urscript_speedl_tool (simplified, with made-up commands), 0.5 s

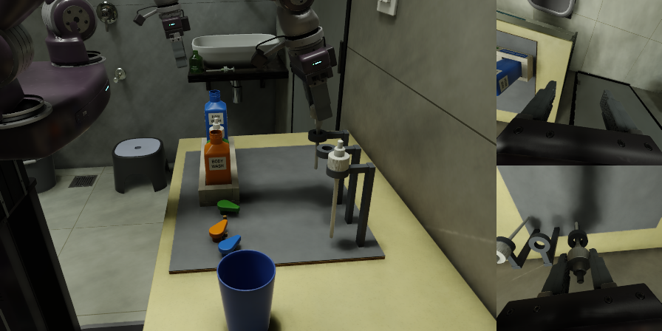R 135 266 729, 27 96 6, -19 0 98, 34. L -202 262 1162, 14 99 3, -17 0 99, 73. Base. Camera 1420, -1 47 88, 100 2 0

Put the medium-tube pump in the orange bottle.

right: speedl(in_tool([-0.022, 0.012, -0.170, 0.00, -0.01, -0.02]), a=5)
right: rq_move(190)
left: speedl(in_tool([0.000, 0.000, 0.000, 0.00, 0.00, 0.00]), a=5)
left: rq_move(57)
set_base([0.000, 0.000, 0.000])
